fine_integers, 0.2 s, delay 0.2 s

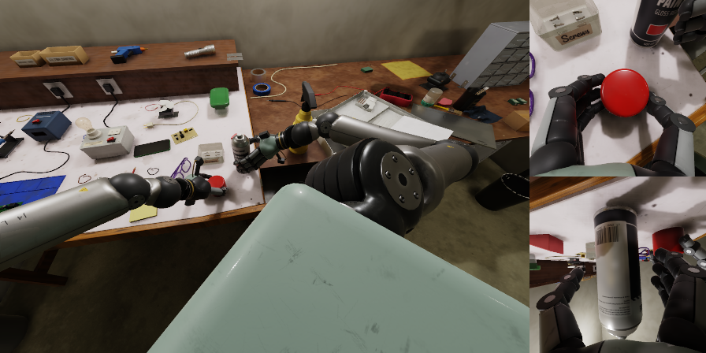R 440 -402 83, 75 43 -50, -50 87 -1, 104, tips 0 -62 145, 23 60 147, 0 60 147, -23 60 147. L 462 -249 35, 16 -62 -77, -97 -25 0, 59, tips 0 47 145, 23 -26 147, 0 -30 147, -23 -25 146. Camera 97 -63 584, 35 -48 -80, -81 -59 0
44013,-40231,8305,-5505,20381,3044,10358,0,-6154,14490,2303,6020,14680,0,5973,14709,-2303,5969,14670,46220,-24907,3495,20657,-16052,7483,5929,0,4713,14487,2303,-2604,14688,0,-2986,14655,-2303,-2466,14646

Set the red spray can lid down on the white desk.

39438,-42801,9586,-5506,20367,3052,10419,0,-6249,14475,2303,5991,14684,0,6075,14699,-2303,6007,14663,46192,-24841,3494,20655,-16053,7494,6247,0,4896,14578,2303,-2828,14651,0,-3213,14671,-2303,-2666,14607
